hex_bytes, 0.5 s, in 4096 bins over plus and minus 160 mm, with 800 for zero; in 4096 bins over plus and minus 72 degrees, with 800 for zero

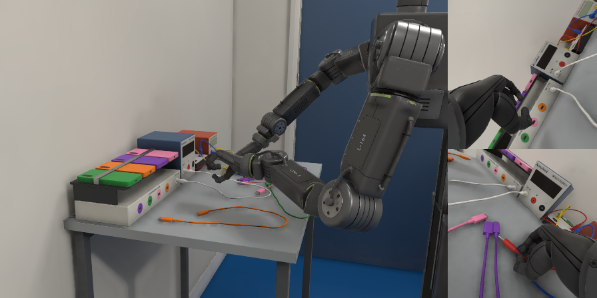R 74 435 1404, -2 98 -18, -100 -4 -7, 0, tips 15 30 91, 16 43 92, 5 37 62, -8 34 55, -18 32 50. L -37 353 1148, -75 64 17, 49 71 -52, 6, tips 15 -26 90, 15 -53 92, 6 -36 62, -8 -34 55, -18 -32 50. Base. Camera 1255, 0 24 97, 100 -1 0

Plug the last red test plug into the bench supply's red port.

800800800800800800FFF8008247E18017EE7E58017FF7D88098027E180B8047E0800800800800800800EBC800800800800800800800800800800800800800800800800800800
